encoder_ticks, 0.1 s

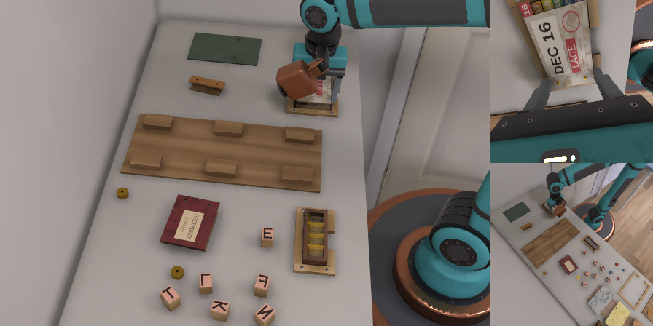R joints 50 -15 128 0 68 -118, 325 -317 34, 0 0 -100, -93 38 0, 75. Camera 795 606 906, -22 -64 -73, -95 30 2
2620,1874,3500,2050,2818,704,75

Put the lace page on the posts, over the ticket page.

2619,1877,3507,2050,2809,704,66
